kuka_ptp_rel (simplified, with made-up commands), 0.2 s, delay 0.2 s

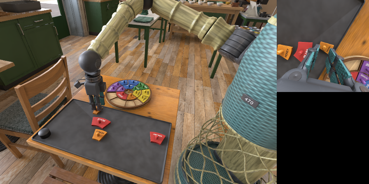R joints 122 51 43 105 -75 -65 -108, 725 -334 810, 0 0 -100, -48 -88 0, 30. Torso joints 528. Base. Camera 742 229 1299, -30 -74 -61, -93 36 3

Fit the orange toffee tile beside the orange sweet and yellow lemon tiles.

PTP_REL {A1 -0.76, A2 -0.18, A3 -0.50, A4 -0.03, A5 -0.58, A6 1.11, A7 -0.31}
